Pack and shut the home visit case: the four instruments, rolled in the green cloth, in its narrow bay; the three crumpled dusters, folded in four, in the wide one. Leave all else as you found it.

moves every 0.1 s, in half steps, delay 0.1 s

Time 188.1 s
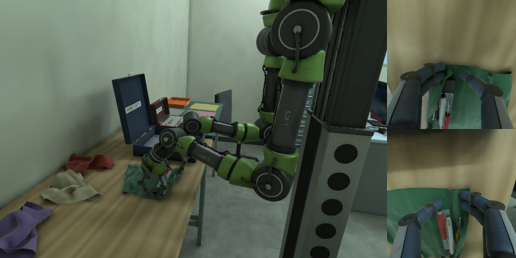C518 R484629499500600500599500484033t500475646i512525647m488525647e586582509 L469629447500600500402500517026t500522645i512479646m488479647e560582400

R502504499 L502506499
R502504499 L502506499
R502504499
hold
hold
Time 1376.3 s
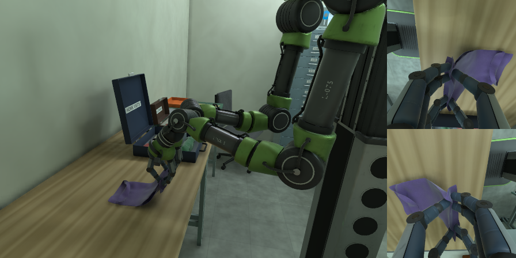C518 R482606458497600493599502485000t500489644i512507645m488506646e583561484 L478606435500600508401498515000t500508644i512491645m488494647e568561382

R502420499502500506500 L502420499
R504420499502500506500 L504422499502500506500
R508422499502500506500 L508422498502500506500
R514424498 L516426497502500506500
R524428497500500506500 L524428497500500506500
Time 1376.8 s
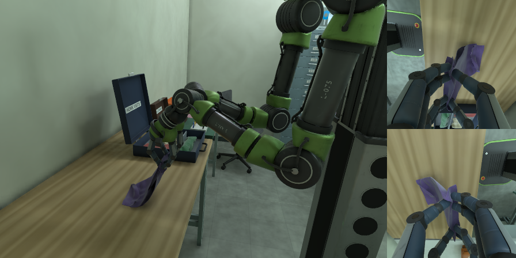C518 R482590457493600494599506485000t500489644i512507645m488506646e582561483 L478590435496600509401494515000t500508644i512491645m488494647e567561382

R534432494500500506500 L534432495500500506500
R544436492500500506500 L542436493500500506500
R548438493502500506500 L548438493500500506500
R552438492502500506500 L550438492500500506500
R552438492502500506500 L552438492502500506500
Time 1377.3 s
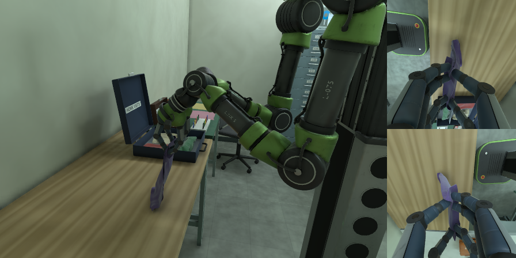C518 R488576456489599494598510485000t500490644i512507645m488506646e585561484 L484576434491599509402490515000t500508644i512491645m488494647e570561381

R550440492500500506500 L552438492502500506500
R546444494 L548444493502500506500
R542452493501500504500 L542452493
R534462494501500504500 L532462494
R524472497 L524472497499500503500
